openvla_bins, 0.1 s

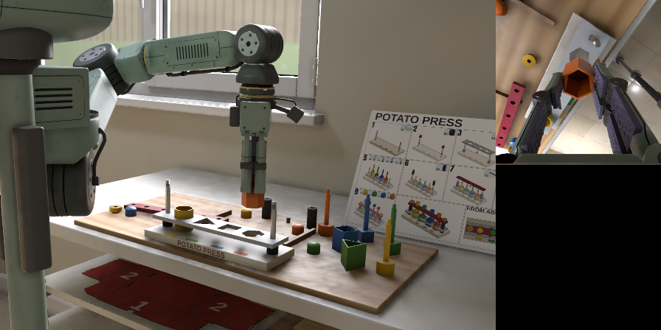R 11 28 1003, -3 98 20, -9 20 -98, 36. Base. Camera 1184, 3 -98 -19

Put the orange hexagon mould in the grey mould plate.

128 137 129 128 128 127 65 128 128 128
